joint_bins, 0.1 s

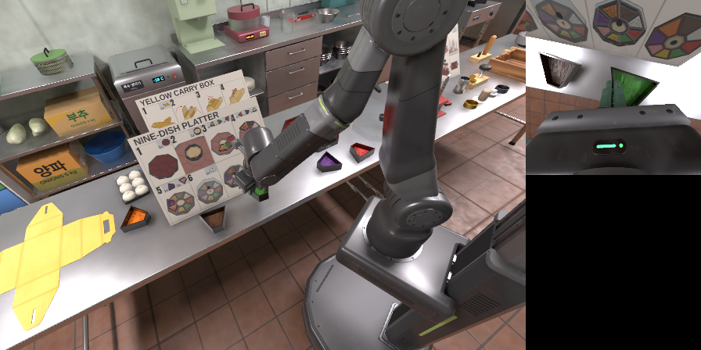R joints -35 28 111 -22 30 59, 468 159 84, 29 -3 -96, -11 -99 0, 2. Torso joints 421. Base. Camera 95 496 670, 47 -51 -72, -78 -63 -7

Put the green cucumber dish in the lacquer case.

134 120 135 128 131 136 0 128 128 128 128
